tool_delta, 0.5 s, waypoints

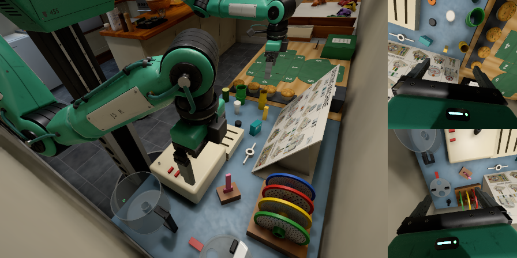R -18 315 238, 0 100 0, 53 0 85, 110. L 266 382 708, 0 100 0, 45 0 89, 110. Base. Camera 628, -9 69 72, 99 13 0

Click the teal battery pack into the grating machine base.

R499500500500500500500 L503431576499500434433
